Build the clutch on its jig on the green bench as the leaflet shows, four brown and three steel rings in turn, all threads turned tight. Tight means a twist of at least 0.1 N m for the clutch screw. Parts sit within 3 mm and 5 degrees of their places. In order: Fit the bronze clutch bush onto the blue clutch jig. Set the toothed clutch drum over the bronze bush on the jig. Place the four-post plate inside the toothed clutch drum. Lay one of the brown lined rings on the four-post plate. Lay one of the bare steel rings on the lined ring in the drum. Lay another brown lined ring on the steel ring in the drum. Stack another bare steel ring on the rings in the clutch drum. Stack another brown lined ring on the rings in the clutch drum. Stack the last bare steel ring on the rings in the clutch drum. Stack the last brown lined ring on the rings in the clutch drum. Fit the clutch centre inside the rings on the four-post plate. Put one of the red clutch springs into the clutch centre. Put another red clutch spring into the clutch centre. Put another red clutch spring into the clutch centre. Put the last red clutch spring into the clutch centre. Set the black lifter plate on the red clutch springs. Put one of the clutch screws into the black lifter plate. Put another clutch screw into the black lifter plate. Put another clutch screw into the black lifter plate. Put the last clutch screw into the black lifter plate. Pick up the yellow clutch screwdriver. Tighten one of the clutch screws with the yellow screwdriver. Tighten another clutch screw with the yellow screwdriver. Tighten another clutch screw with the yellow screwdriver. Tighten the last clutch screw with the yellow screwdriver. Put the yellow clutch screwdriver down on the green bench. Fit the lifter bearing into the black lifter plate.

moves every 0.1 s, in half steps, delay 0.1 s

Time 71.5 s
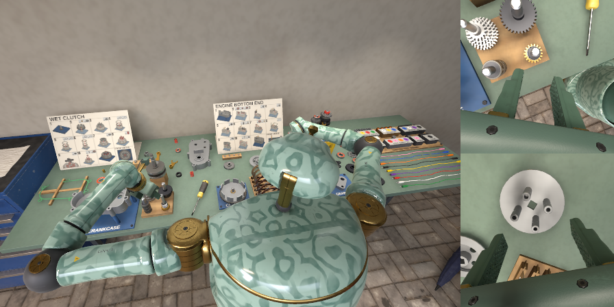C542 R580694453500600500573500432076e633628402 L425674384515594532590500457033e400628296

R503548515
R503546513500498500500
R502542507
R502538501
R500534500
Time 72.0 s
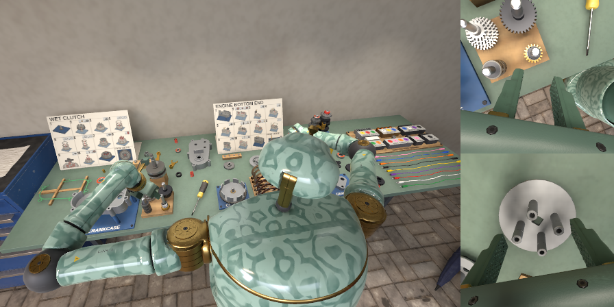C542 R581706456500600500574500433076e630633404 L425674384515594531590500457033e400628296

R500530500
R500518500
R501506498501500498460
R501500498501500498460
R500498500500500500460
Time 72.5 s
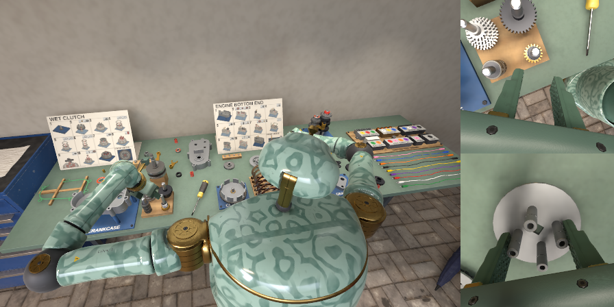C542 R581711456500600500574500433060e629637404 L425674384515594531590500457033e400628296

R498498499500500500490
R498498499500500500490
R501498498500500500490
R501494498
R501472498
R498444499
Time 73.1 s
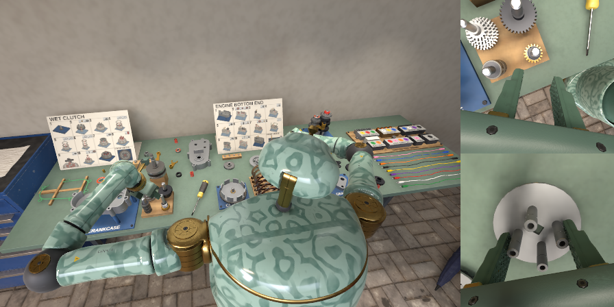C542 R581711456500600500574500433061e629636404 L425674384515594531590500457033e400628296

R498408499
R497382497
R494368495
R482372487499498502500
R448410469
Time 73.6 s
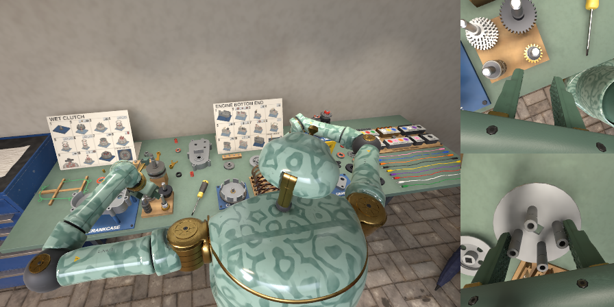C542 R580687456500600500574500433061e631624403 L425674384515594531590500457033e400628296

R410448448500496500500
R389480436
R382492432500496500500
R383498431499494502500
R383498431500494503500
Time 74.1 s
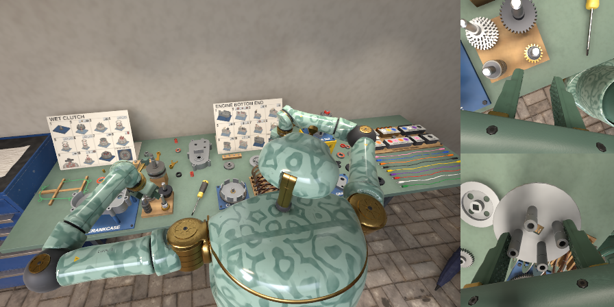C542 R559674443501600500576499435061e622617406 L425674384515594531590500457033e400628296

R385500432502494501500e422510521
R382500432
R382500432499496502500
R383498431499494502500
R383498431
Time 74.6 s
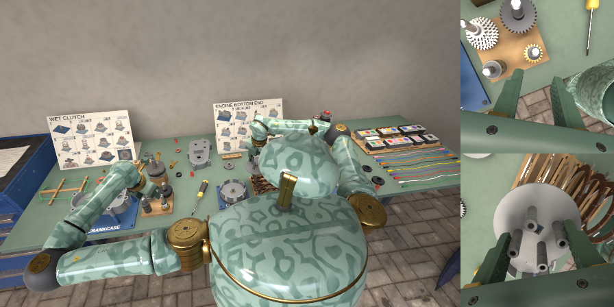C542 R529675425500600500579500438061e601618411 L425674384515594531590500457033e400628296

R389508436502496501500
R413542451502496501500
R445576466
R475580487
R493562496
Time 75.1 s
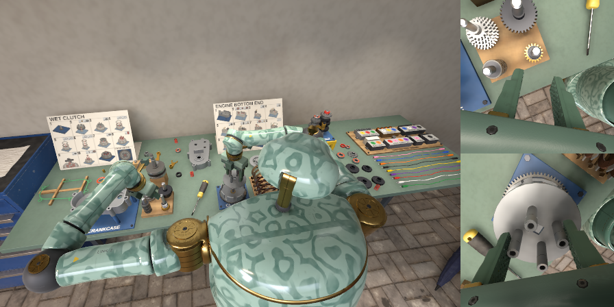C542 R505682410501600500581500441061e578623410 L425674384515594531590500457033e400628296

R500532500
hold
hold
hold
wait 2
R502498501
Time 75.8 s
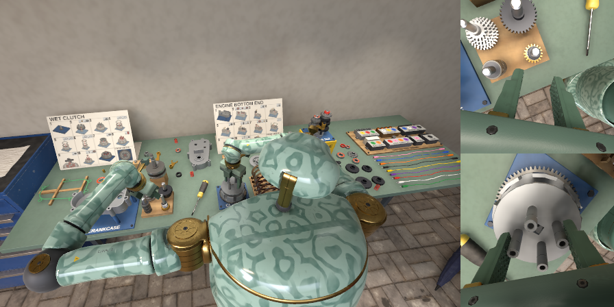C542 R504691410500600500581500441061e577628410 L425674384515594532590500457033e400628296

hold
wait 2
R500500500
R500504500500500497500
R500508500
R500510500
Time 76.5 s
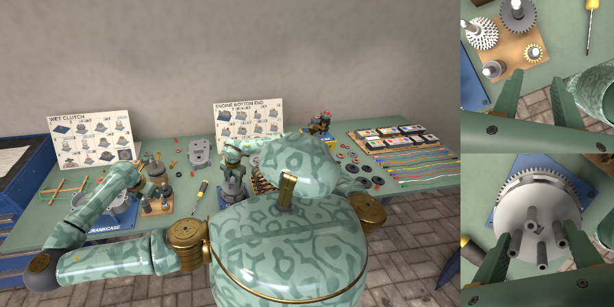C542 R504692410500600500581500441061e576628410 L425674384515594531590500457033e400628296

R502510501
R503508500
R501508498
R501508498
R500510500
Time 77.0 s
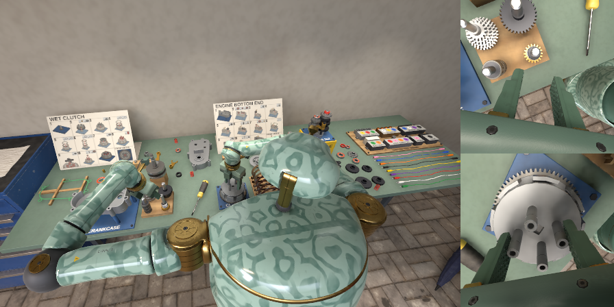C542 R504694410501600500581499441061e576630410 L425674384515594531590500457033e400628296

R500510500e497514500
R500514500
R500510500
R500508500
R500508500501500498500
